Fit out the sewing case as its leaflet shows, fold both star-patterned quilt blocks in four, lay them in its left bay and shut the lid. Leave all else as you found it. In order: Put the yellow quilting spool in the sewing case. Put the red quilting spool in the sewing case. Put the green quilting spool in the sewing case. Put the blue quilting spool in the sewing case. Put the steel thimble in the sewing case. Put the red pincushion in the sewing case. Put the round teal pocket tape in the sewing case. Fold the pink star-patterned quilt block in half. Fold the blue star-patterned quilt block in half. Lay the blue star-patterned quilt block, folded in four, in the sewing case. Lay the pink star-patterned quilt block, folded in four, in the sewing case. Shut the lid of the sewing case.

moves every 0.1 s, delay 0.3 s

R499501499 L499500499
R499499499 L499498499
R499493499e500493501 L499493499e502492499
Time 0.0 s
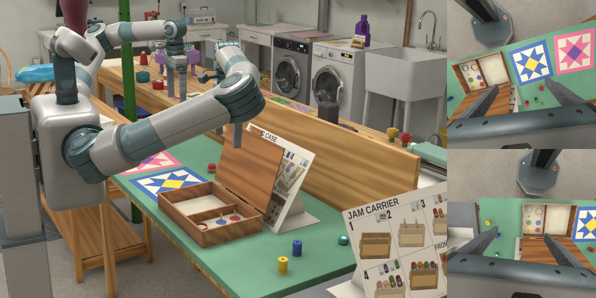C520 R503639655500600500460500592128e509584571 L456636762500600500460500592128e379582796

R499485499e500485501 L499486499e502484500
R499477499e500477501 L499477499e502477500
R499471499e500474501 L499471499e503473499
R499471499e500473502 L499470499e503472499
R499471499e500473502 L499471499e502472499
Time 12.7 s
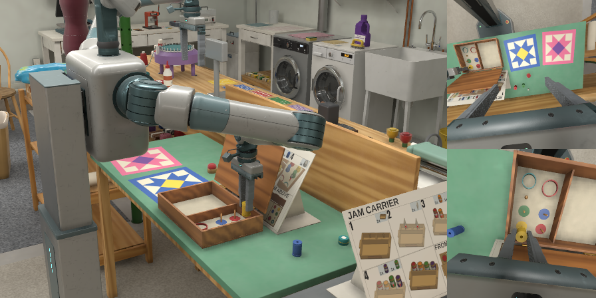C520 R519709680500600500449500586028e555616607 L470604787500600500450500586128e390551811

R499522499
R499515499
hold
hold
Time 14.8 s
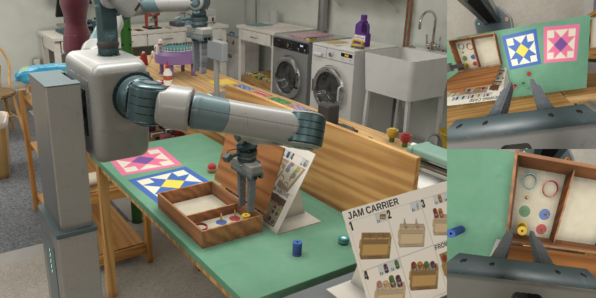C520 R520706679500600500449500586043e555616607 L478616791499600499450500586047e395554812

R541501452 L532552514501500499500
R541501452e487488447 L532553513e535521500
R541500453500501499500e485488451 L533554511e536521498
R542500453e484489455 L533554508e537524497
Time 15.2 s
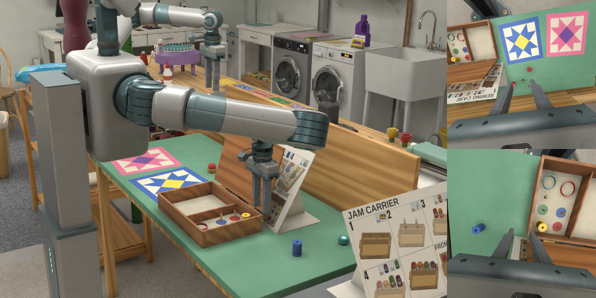C520 R533703665500600500449500586043e553610589 L490634797499600499450500586047e406561814

R541502453e483492459 L532555505e538525495
R539505456 L531555502
R529513466 L531556499
R517519479 L531556497
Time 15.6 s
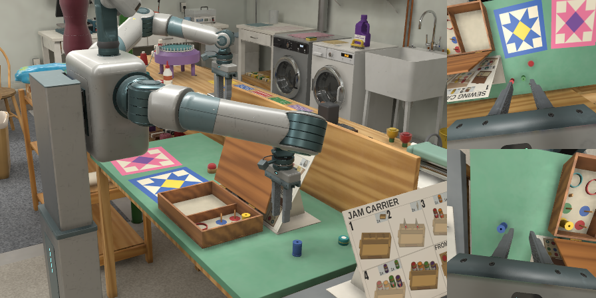C520 R548703648500600500450500587043e548606570 L502653800499600499450500586047e418569813

R507517491 L530556494e539531488
R502509497 L530556493e538532486
L529556491e540533483
L529556490
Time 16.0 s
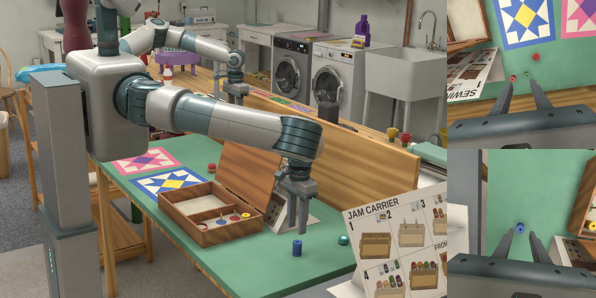C520 R558708637500600500450500587043e543606560 L513673800499600500450500586047e431579811

L527556489
L522554489
L509545488
L497533488e508516494
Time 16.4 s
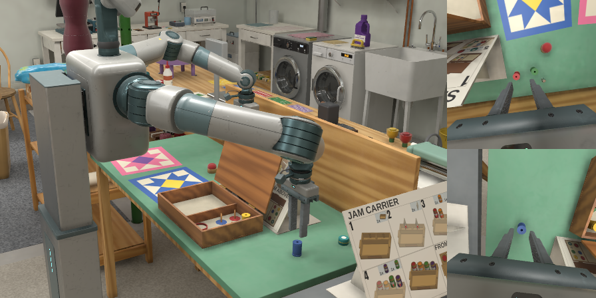C520 R558709637500600500450500587043e543606560 L524693797499600500450500586047e444591806

L492518492e501507499
Le499502500
hold
hold
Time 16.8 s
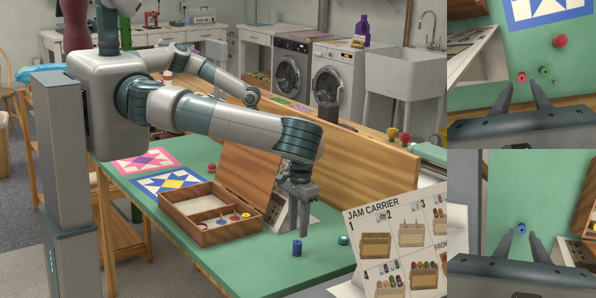C520 R558709637500600500450500587043e543606560 L527708793499600500450500586047e452602801

hold
hold
hold
L498500500
hold
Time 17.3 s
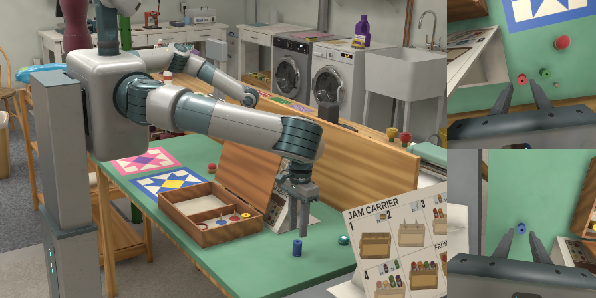C520 R558709637500600500450500587043e543606560 L526709793500600500450500586047e451602801

hold
L498508500
L498516500
L498525500
L499529501
L498529501
L499525501e507515493
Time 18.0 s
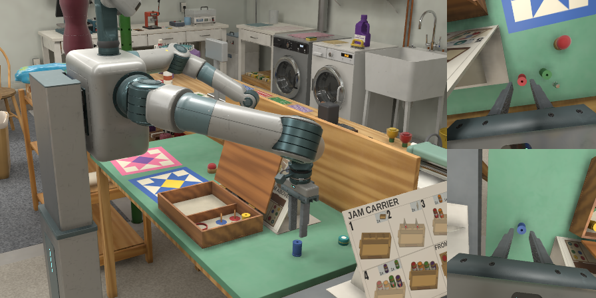C520 R558709637500600500450500587043e543606560 L526711793500600500450500586047e451603801

L499516500e507508494
Le503505497
hold
hold
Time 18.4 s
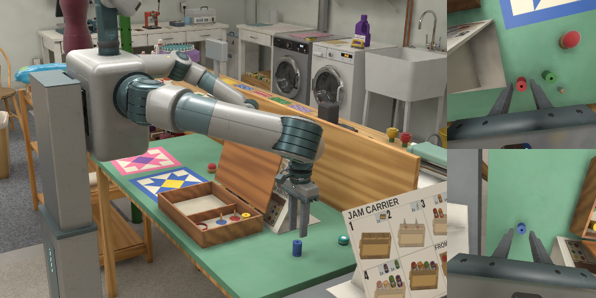C520 R558709637500600500450500587043e543606560 L526721793500600500450500586047e453610800

hold
L499500500500500500476
hold
hold
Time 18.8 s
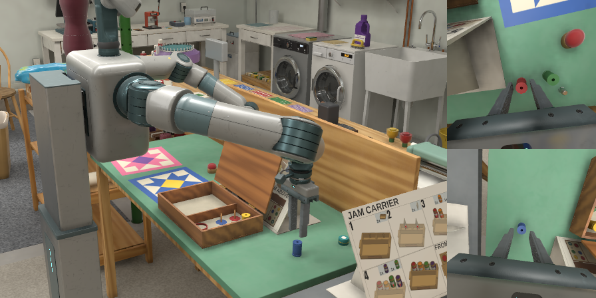C520 R558709637500600500450500587043e543607560 L526722793500600500450500586047e453611799

hold
L498499500
L499489500
L499478500
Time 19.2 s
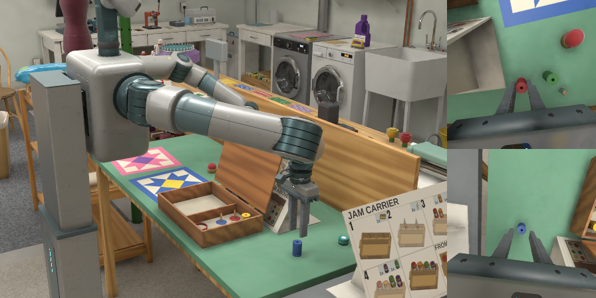C520 R558709637500600500450500587043e543607560 L526722793500600500450500586029e453611799

L501466500
L503460502e498474503
L509458505
L513457508
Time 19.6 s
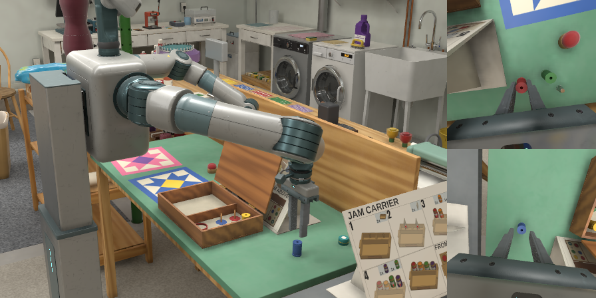C520 R558709637500600500450500587043e543607560 L526718793500600500450500586029e452609800

L511451506
L505443503e497467501
L495437500
L484439498
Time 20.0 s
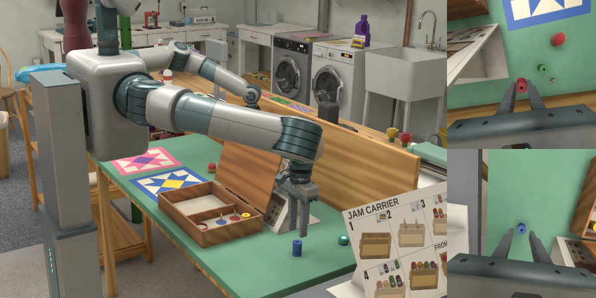C520 R558709637500600500450500587043e543606560 L529703795500600500450500586029e452600801

L467450495
L452465493e459471520
L440481492e453479522
L435493492e450484521
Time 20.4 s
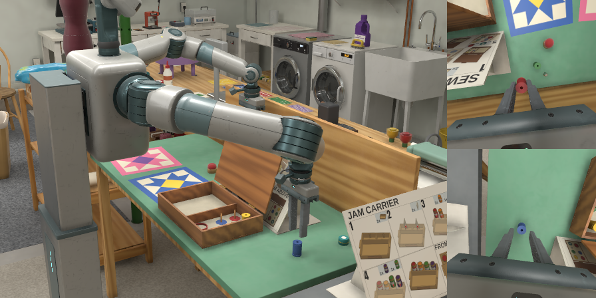C520 R558709637500600500450500587043e543606560 L528681795500600500450500586029e448588803

L433500489
L434502485
L440502474500500501500
L448502463
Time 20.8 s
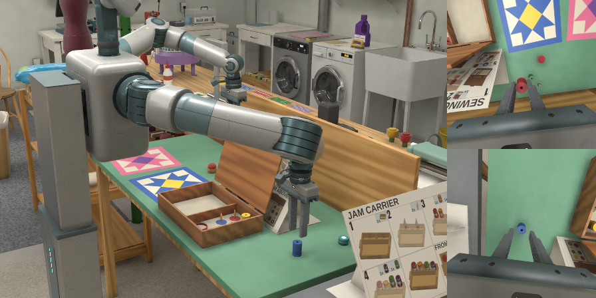C520 R558709637500600500450500587043e543606560 L507674793501600500450500586029e431579811

L464502450e496494500
L481502441e518492493
L499502436e539492486
L510502435e550494481
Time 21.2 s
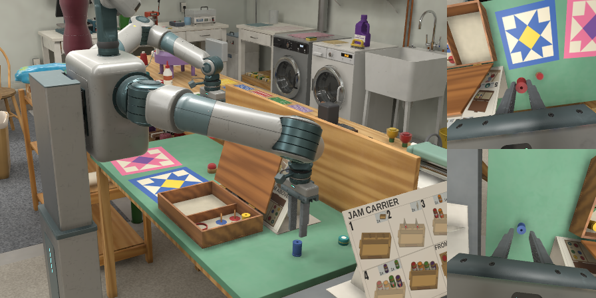C520 R558709637500600500450500587043e543606560 L487674783501600501450500586029e415577816

L517501436e556495476
L520501436e557496473
L521501436e557497469
L521501436e556497465
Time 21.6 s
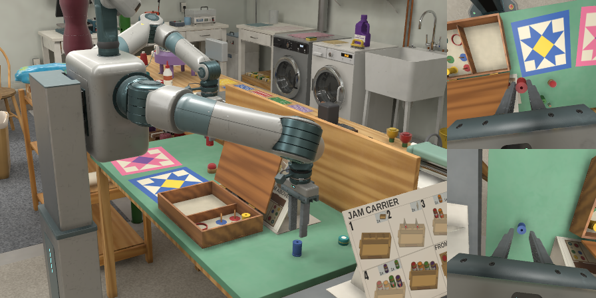C520 R558709637500600500450500587043e543607560 L487674761500600501450499586029e426574812

L521501437
L521501437
L521503437
L520507438
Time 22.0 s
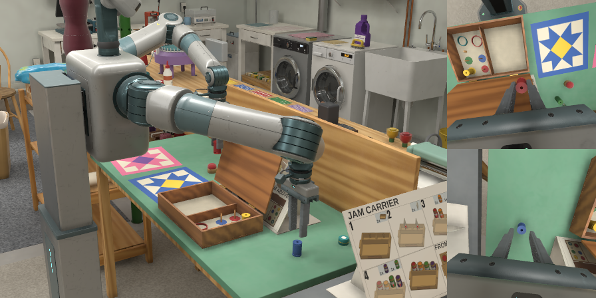C520 R558709637500600500450500587043e543606560 L495674739499600501450499586029e446573801

L520515440e545512455
L519525444e542517454
L516537451
L513547460
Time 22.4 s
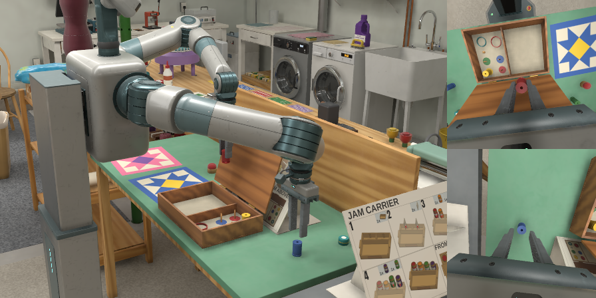C520 R558709637500600500450500587043e543606560 L503676717499600501450499586029e465574786

L509556472
L505560483
L502554492e510537487
L500543497
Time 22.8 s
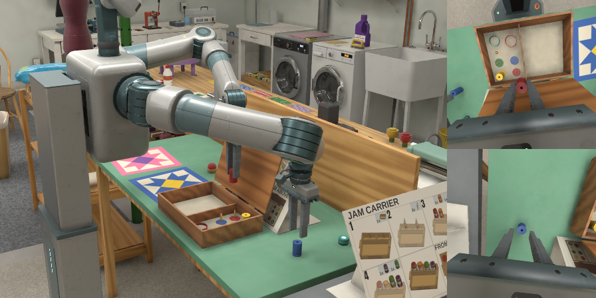C520 R558709636500600500450500587043e543607560 L509692698499600501450499586029e481586768

L499526500
L498513500500500499500
hold
hold
